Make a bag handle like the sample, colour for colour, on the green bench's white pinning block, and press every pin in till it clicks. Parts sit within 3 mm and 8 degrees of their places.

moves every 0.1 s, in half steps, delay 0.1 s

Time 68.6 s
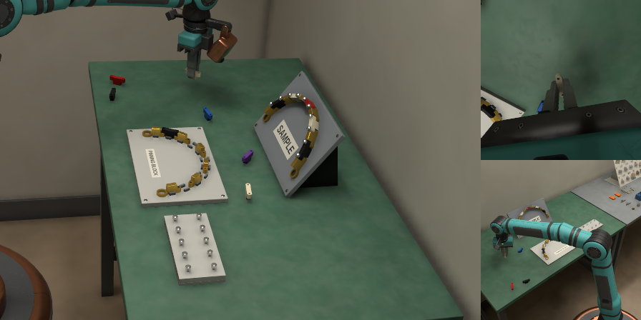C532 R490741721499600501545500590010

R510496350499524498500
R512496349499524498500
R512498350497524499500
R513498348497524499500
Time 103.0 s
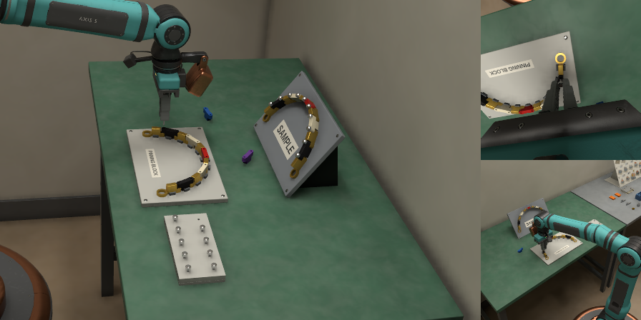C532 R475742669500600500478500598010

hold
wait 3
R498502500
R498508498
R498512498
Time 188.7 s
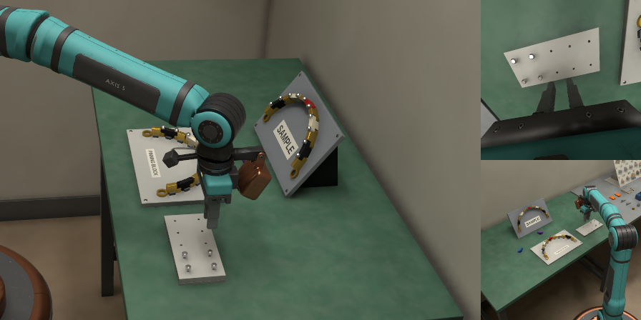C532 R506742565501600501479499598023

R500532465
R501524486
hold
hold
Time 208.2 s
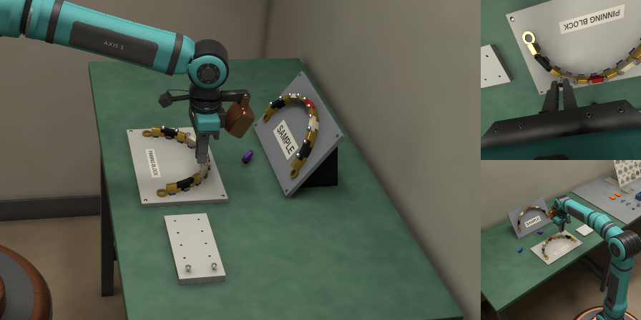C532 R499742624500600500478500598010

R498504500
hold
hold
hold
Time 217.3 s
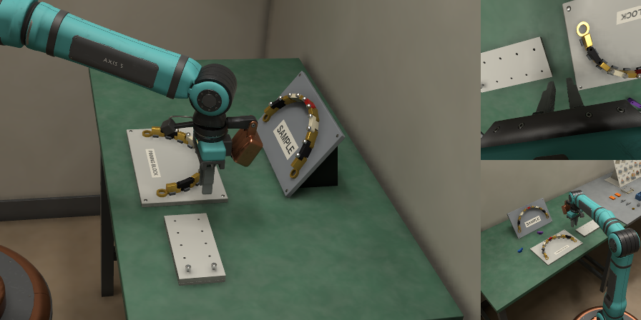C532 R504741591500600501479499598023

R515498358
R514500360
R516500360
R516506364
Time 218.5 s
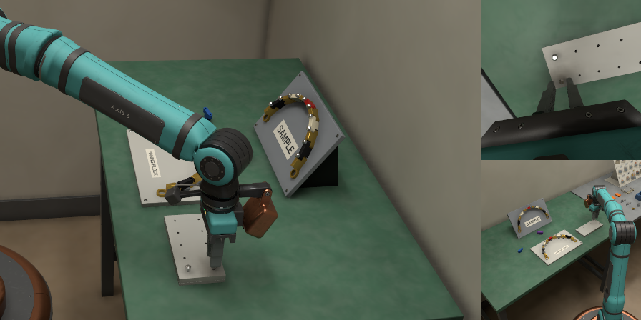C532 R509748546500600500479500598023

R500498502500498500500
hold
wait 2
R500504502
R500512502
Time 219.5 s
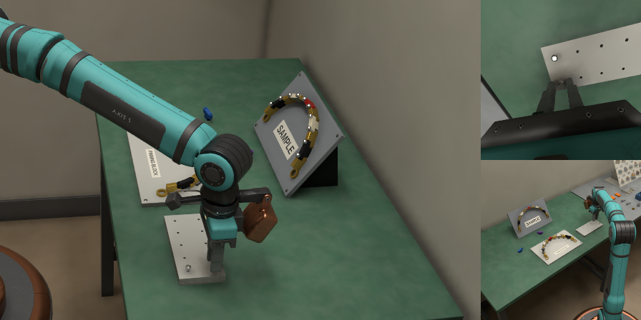C532 R509751546500600500478500598023

hold
R500498502500500500477
hold
hold
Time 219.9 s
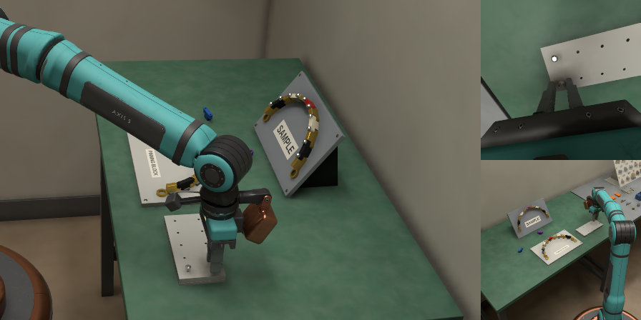C532 R509751546500600500478500598010

hold
R498498502
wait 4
R499498504
hold
hold
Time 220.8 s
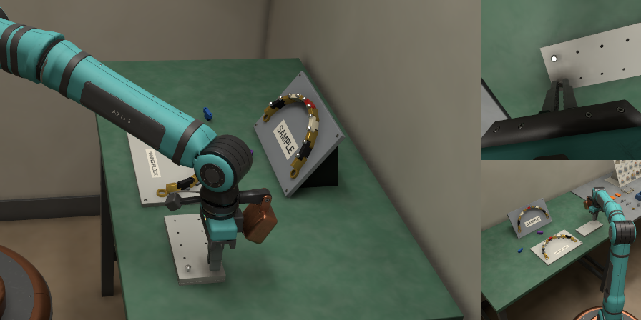C532 R509751546500600500478500598010

R497484503
R497470503
R495446511
R492430527
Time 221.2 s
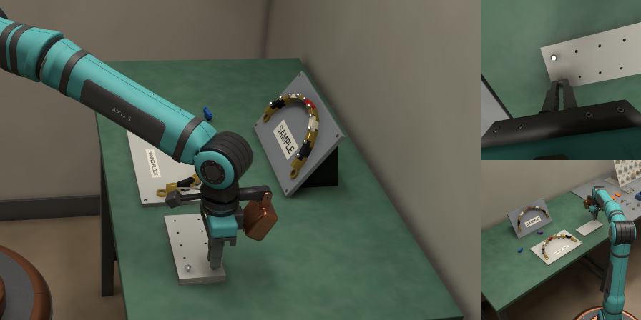C532 R509749547500600500478500598010

R486430560
R478442596
R474462621
R472478633
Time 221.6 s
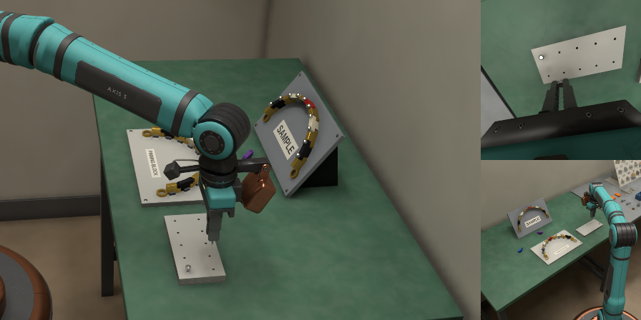C532 R507739557500600500478500598010

R471490637
R468496640
R468498640
R468496640
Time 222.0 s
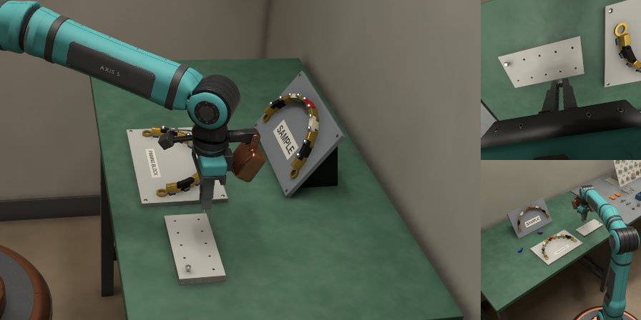C532 R502737582500600499478501598010

R470498639
R470498639
R469502635
R471506625
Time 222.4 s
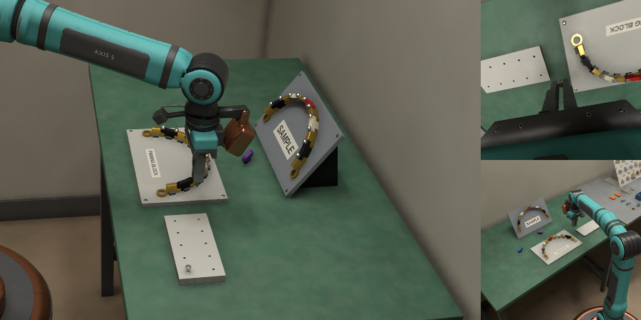C532 R497737604500600499478501598010

R479518594
R486528560
R493528529
R495522511
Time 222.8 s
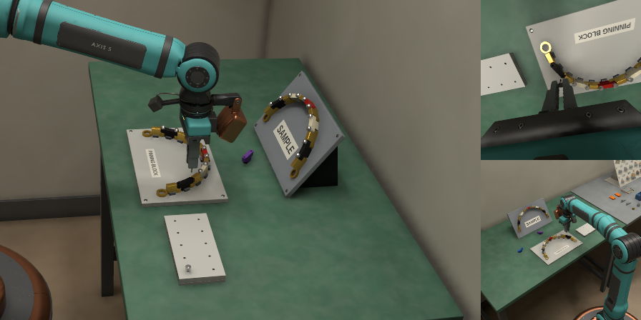C532 R494740617500600500478500598010

hold
R498504500
hold
hold
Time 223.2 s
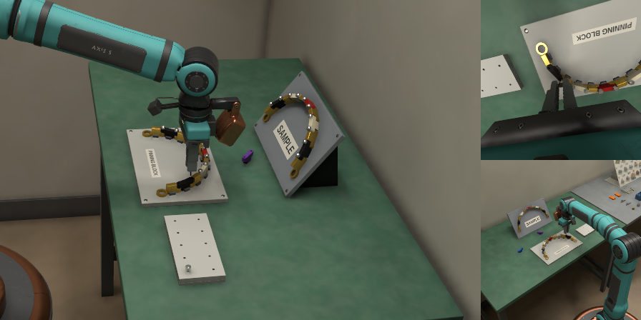C532 R494743617500600500478500598010

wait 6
R498502498
R498506498
R498512498
R498516500
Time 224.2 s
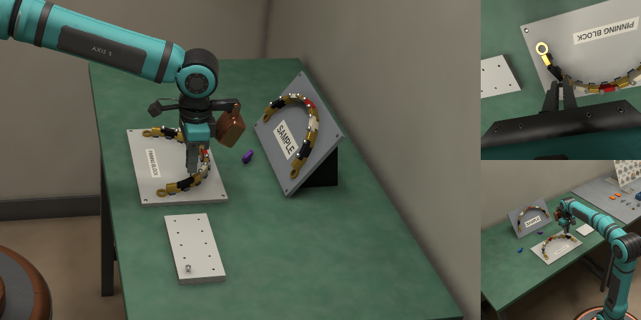C532 R494744617500600500478500598010

R498518500
R498516500
R498512500
hold
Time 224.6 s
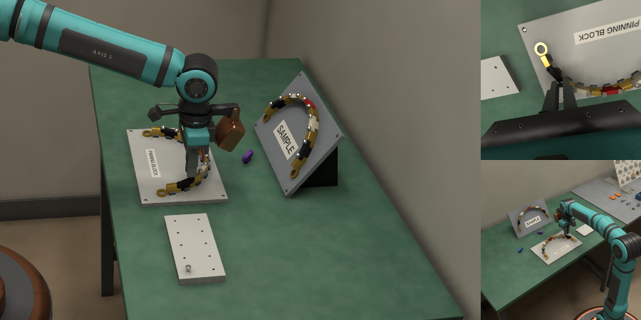C532 R494747617500600500478500598010

hold
hold
R500500500500502500510
R500500500500502500508
hold
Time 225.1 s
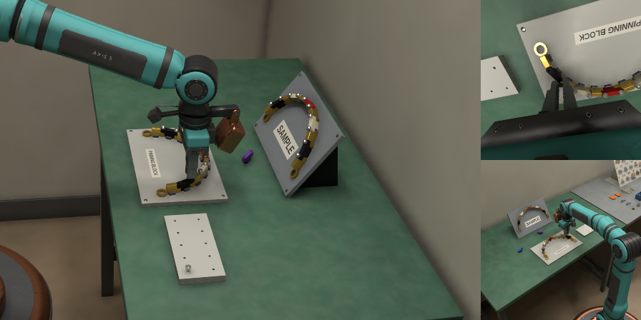C532 R494747617500600500478500598013

hold
hold
R498486500
R498478502
R498478502
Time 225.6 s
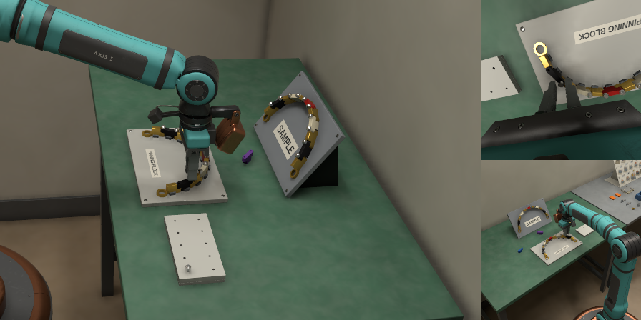C532 R495747617500600500479500598018

hold
R498494500
hold
R498498500500500500482
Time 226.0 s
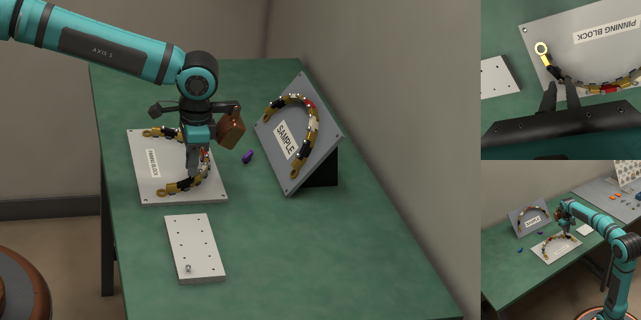C532 R494745617500600500479500598018

hold
hold
hold
R498502500
R498512500
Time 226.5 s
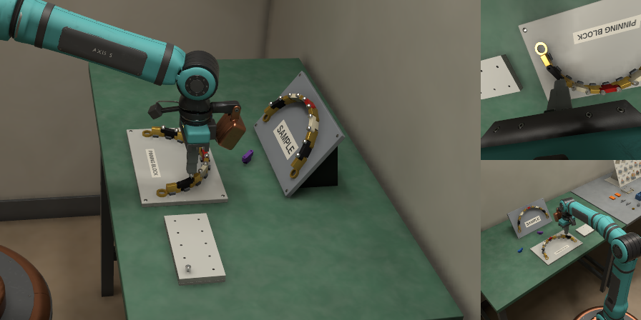C532 R494745617500600500479500598000

R498520500
R498524500
R498522500
R498522500
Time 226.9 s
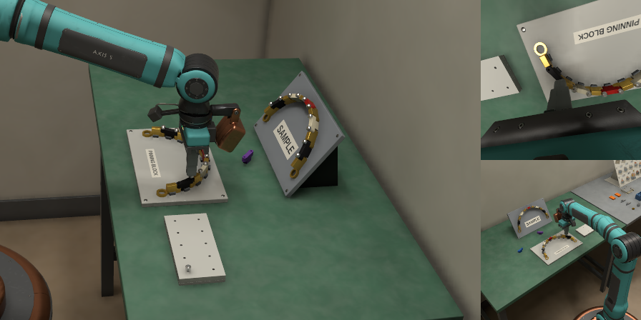C532 R494746617500600500479500598000

hold
hold
R498510500
R498500500
R498496500500500500517
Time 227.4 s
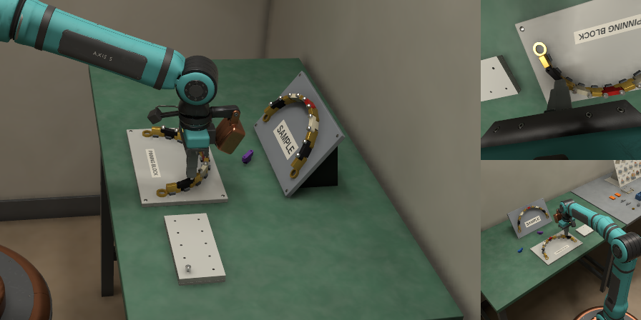C532 R495747617500600500479500598000

hold
hold
hold
R498500500
R498506500
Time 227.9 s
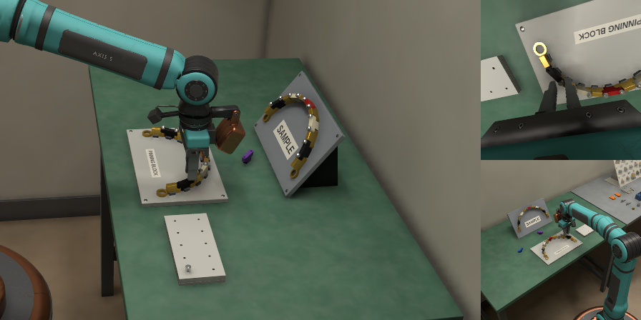C532 R494747617500600500479500598017

R498508500
R498506502
hold
hold
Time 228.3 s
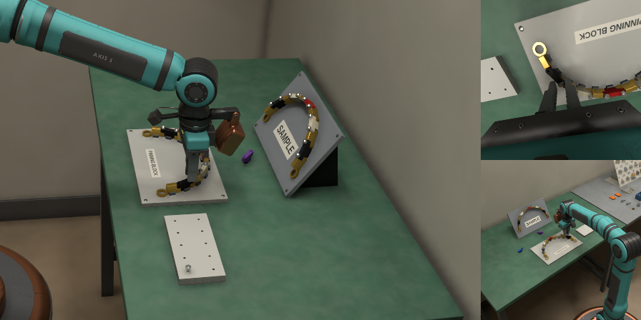C532 R494749617500600500479500598017

R498498500500500500483
hold
hold
hold
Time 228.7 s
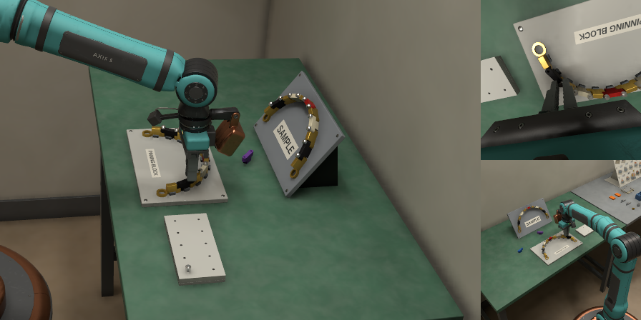C532 R494749617500600500479500598010

hold
R498492500
R498488500
hold
R498494500
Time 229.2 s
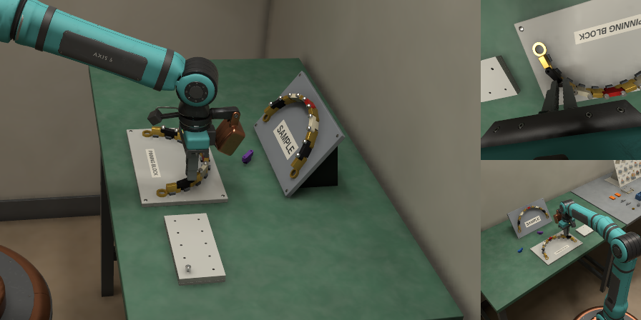C532 R494748617500600500479500598010

hold
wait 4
R498502500
R498506500
R498506500
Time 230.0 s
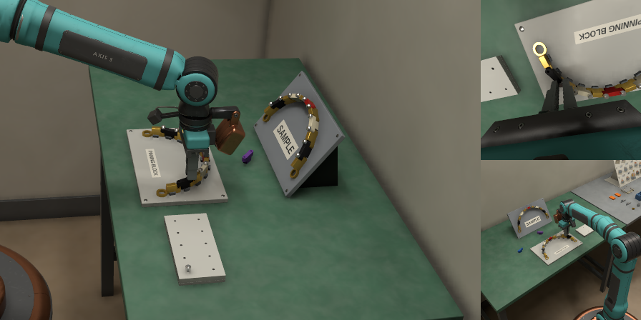C532 R494748617500600500479500598010

R498504500500500500513
hold
hold
hold
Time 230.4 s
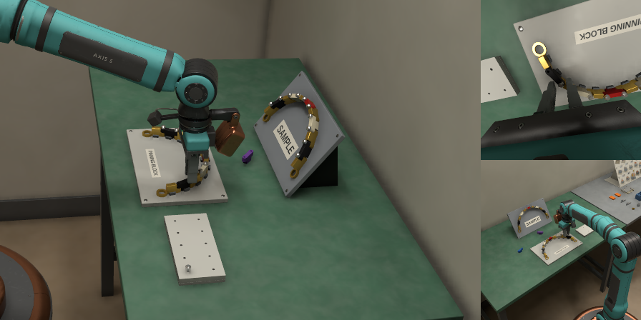C532 R494749617500600500479500598023

R498494500
R498480498
R499464487
R498456461
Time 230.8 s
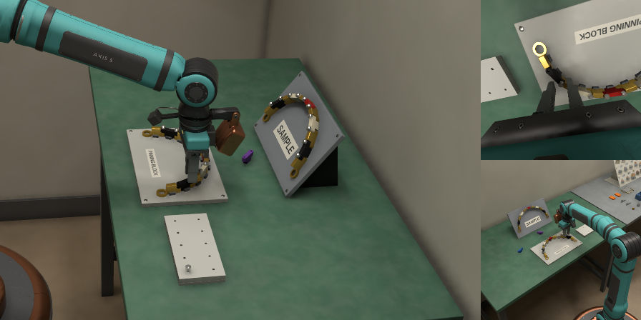C532 R494747616500600500479500598023

R500460426
R503472392
R502484369
R503490357
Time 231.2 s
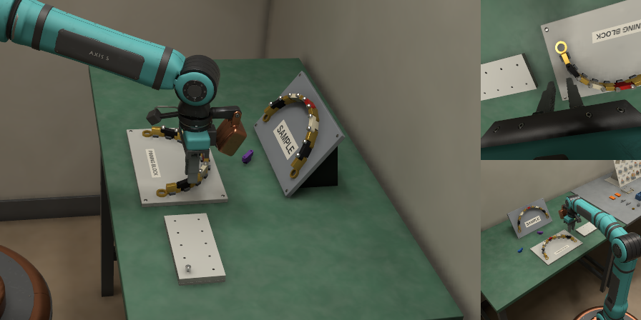C532 R495742605500600501479499598023

R502494351
R502498349
R504500349
R504498349
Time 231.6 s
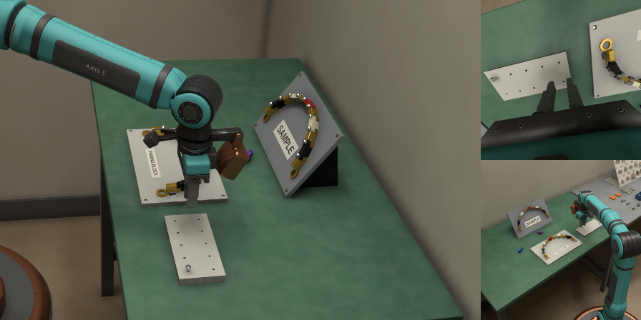C532 R496741577500600501479499598023

R502498349
R502502351
R502510361
R501522392
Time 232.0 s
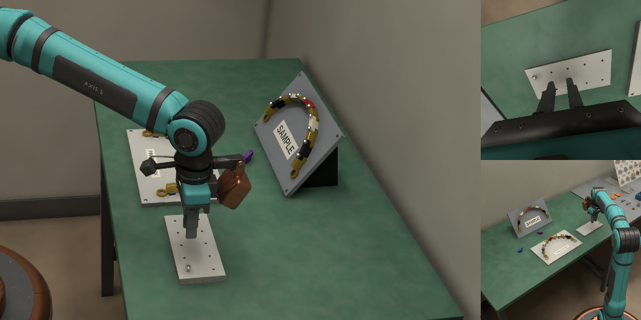C532 R496742556500600501479499598023

R499532428
R500532463
R499524485
hold
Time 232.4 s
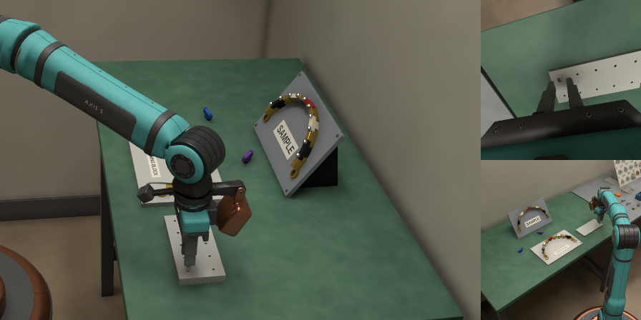C532 R497747544500600501479499598023

hold
R500500502
hold
hold
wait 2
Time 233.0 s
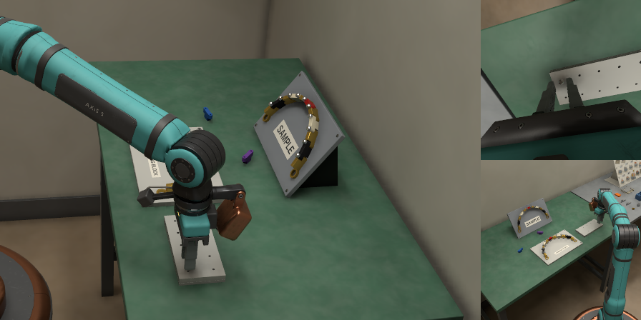C532 R497748544500600500479500598023

hold
R499498504
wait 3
R498504502
R498512502500498500500
R498516502
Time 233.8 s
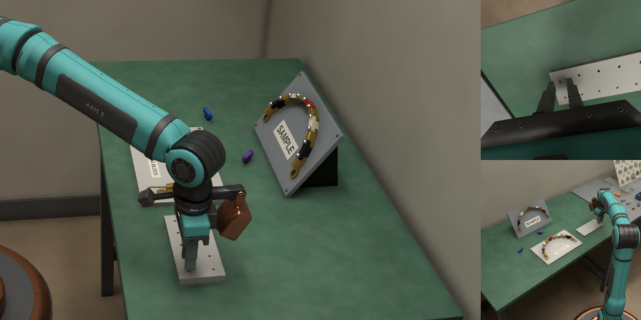C532 R497749544500600500479500598023

R498514502
hold
hold
R500498502
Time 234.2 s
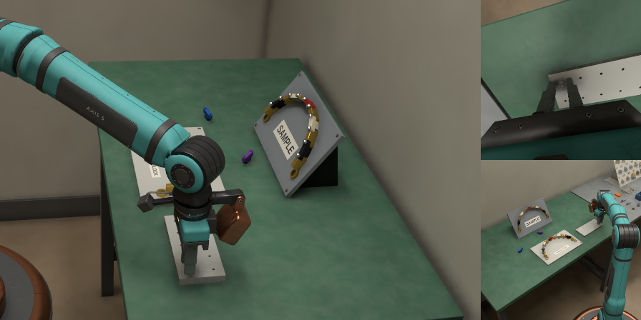C532 R497751544500600500478500598023

R500498502498500500477
hold
hold
hold
hold
